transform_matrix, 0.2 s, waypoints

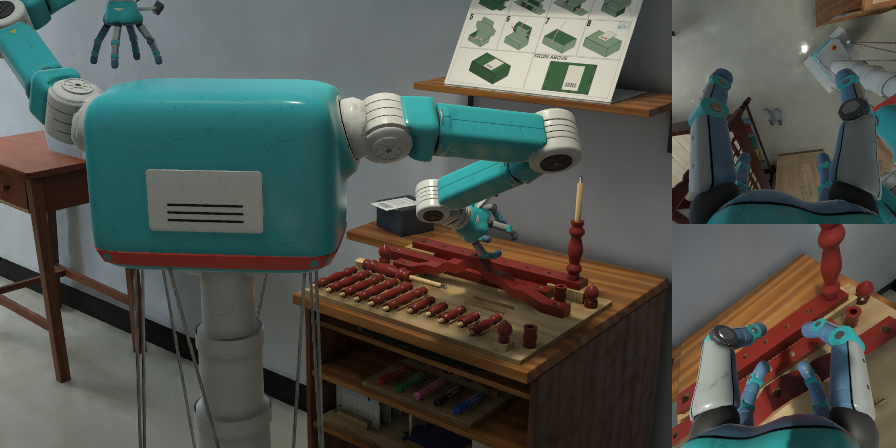R 367 -511 140, 53 -68 -51, -58 15 -80, 54, tips 0 -34 123, 34 0 123, 0 33 123, -34 0 123. L 439 312 505, 0 0 -100, 0 -100 0, 126, tips 0 73 123, 73 0 123, 0 -73 123, -73 0 123. Base. Camera -1502 -368 746, 95 11 -30, 11 -99 -1
right matrix: -0.618 -0.581 0.529 0.367 -0.721 0.151 -0.676 -0.511 0.313 -0.800 -0.513 0.140; gripper: 0.054; thumb: 0.000 -0.034 0.123; index: 0.034 0.000 0.123; middle: 0.000 0.033 0.123; ring: -0.034 0.000 0.123
left matrix: 1.000 -0.001 -0.002 0.439 -0.001 -1.000 -0.001 0.312 -0.002 0.001 -1.000 0.505; gripper: 0.126; thumb: 0.000 0.073 0.123; index: 0.073 0.000 0.123; middle: 0.000 -0.073 0.123; ring: -0.073 0.000 0.123
base: 0.000 0.000 0.000

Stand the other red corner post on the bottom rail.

right matrix: -0.663 -0.576 0.478 0.375 -0.719 0.309 -0.623 -0.481 0.211 -0.756 -0.619 0.141; thumb: 0.000 -0.034 0.124
left matrix: 1.000 -0.001 -0.003 0.439 -0.001 -1.000 -0.002 0.312 -0.003 0.002 -1.000 0.505
base: 0.000 0.000 -0.001
